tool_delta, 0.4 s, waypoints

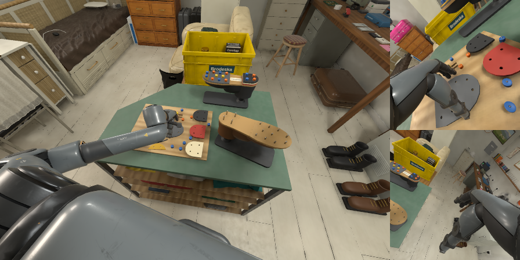R 477 83 229, 0 100 0, 36 0 93, 96, tips 17 -13 122, 29 106 123, 6 107 125, -18 107 121. L -114 594 475, 0 100 2, -15 2 -99, 93, tips 17 8 123, 29 -102 125, 6 -102 124, -18 -102 121. Base. Head 21 53. Camera 1365, 0 79 61, 100 0 0

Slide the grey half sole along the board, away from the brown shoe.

R500500500 L499501510500500500501t500500500i500501500m500501500r500500500 B500500500
